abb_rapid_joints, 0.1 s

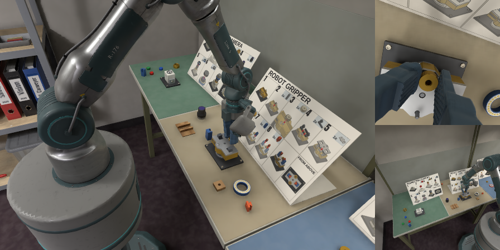R joints 0 39 110 -14 32 -165, 544 -29 76, -1 -13 -99, -4 -99 13, 21. Torso joints 255. Base. Camera 102 -575 706, 33 70 -63, 91 -42 0
MoveAbsJ [-0.5,38.7,110.1,-14.5,32.3,-164.7], vmax, fine, tool0;
g_MoveTo 20.9;
Set_torso [255.0];
Set_base [0.0,0.0,0.0];

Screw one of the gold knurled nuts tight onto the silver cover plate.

MoveAbsJ [-0.4,39.1,109.2,-13.4,34.1,-155.3], vmax, fine, tool0;
g_MoveTo 14.9;
